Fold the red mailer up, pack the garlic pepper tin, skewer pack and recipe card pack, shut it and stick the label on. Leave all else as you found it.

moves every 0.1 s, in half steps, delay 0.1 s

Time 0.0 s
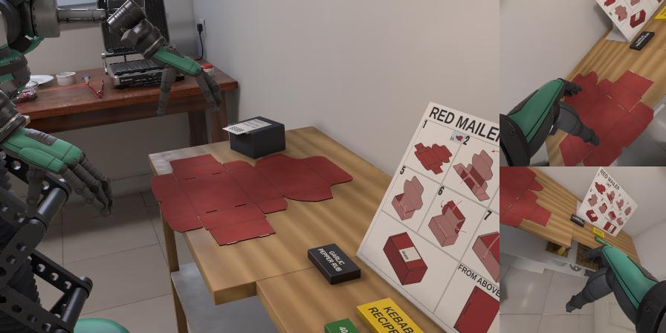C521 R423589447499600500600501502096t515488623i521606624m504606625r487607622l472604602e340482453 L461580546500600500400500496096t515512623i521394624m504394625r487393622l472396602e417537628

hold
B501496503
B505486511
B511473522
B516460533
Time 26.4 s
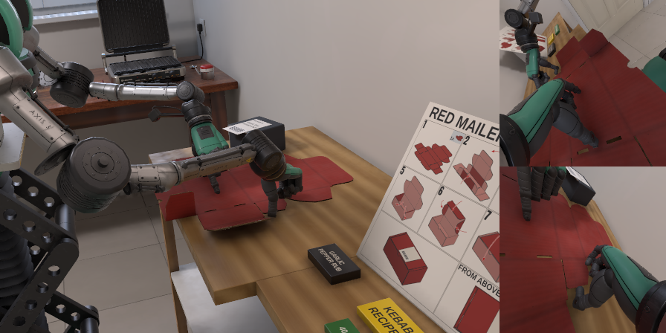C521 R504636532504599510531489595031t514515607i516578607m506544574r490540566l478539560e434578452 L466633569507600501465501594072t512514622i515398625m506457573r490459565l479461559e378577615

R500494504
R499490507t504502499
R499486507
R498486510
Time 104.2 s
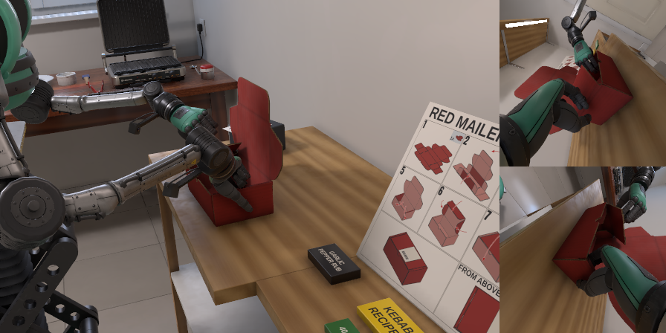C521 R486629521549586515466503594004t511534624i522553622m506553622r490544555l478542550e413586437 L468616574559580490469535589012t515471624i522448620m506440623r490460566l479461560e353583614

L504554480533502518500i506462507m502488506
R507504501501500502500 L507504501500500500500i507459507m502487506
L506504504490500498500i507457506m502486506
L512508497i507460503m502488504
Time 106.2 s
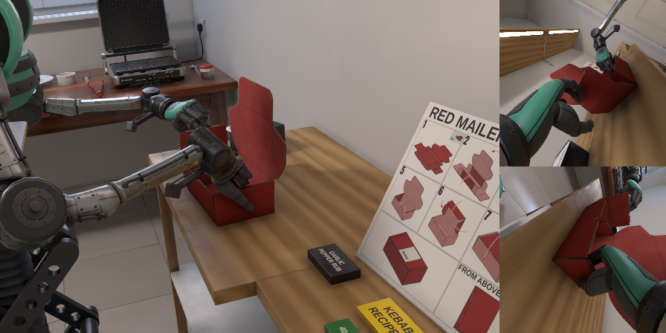C521 R487629521549586515466503594004t512535624i522554622m507554623r490544555l478542550e413586437 L461613594567565463473567569051t515484624i524413625m506422626r490460566l479461560e346585610

hold
Li500502500
L498510492503498501500t500496500i500504500m500506500
L494526478507496501500t500490500i500510500m500512500
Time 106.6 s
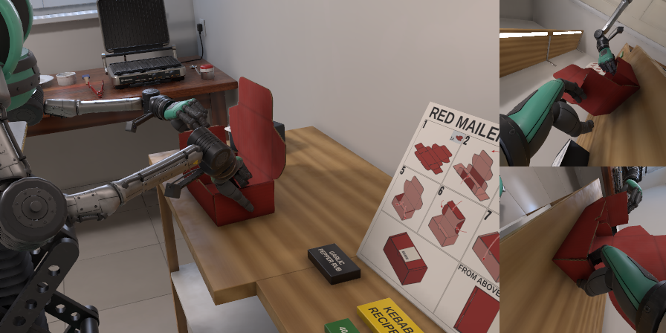C521 R487629521549586515466503594004t512535624i522554622m507554623r490544555l478542550e413586437 L461613594567565463473567569047t515484624i524422625m506422626r490460566l479461560e346585610

L497526466507496501500t500489500i500512500m500512500
L505506460502498499500t500491500i500506500m500506500
L515490457495500498500t500497500i500505500m500503500
L518486458489500496500t500498500
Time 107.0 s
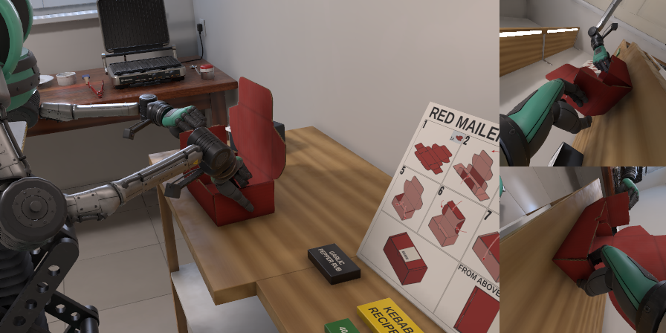C521 R487629521549586515466503594004t512535624i522554622m507554623r490544555l478542550e413586437 L461616588567565466472565570024t515473624i524433625m506434626r490460566l479461560e345587607

L519488457487500495500t500496499i500504499m500505498r500500499l500500499
L518492458487500495500t501487496i499507498m500508497r500500497l500500497
L517498461487500495500t500500501i500499500m500499500r499500500l500500501
L515504462487500495500t500503501r500500501l500500501
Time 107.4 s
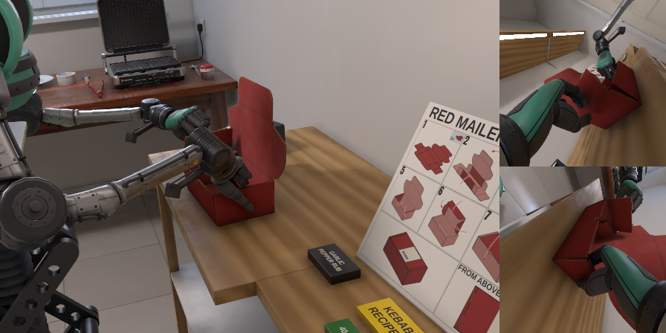C521 R487629521549586515466503594004t512535624i522554622m507554623r490544555l478542550e413586437 L465613579569560460474572564010t516465622i523440624m506440624r490460564l479461558e347590601

L512506470491500495500i501494502m500495502
L508504485
Rt507531486m499488494 Li501496501e501498502
hold
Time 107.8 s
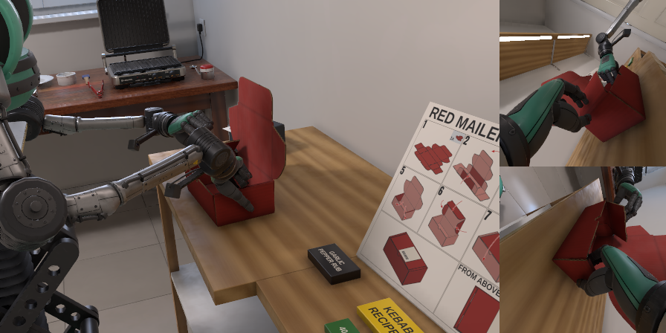C521 R487629521549586515466503594004t512535624i522554622m507554623r490544555l478542550e413586437 L467614574571556457476576560021t515471624i524435626m506435626r490460566l478461559e349592598

L500500500498500501500
hold
Li500500501
L504502498505500502500i500501500
